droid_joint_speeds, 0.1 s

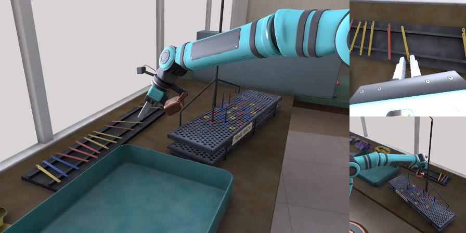R joints 2 18 91 26 51 123, 911 43 55, 37 33 -87, 66 -75 0, 14. Base. Camera 189 600 438, 65 -65 -39, -70 -72 2

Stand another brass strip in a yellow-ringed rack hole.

[0.00, 0.03, 0.09, 0.04, -0.11, -0.07, 0.88, 0.000, 0.000, 0.00]
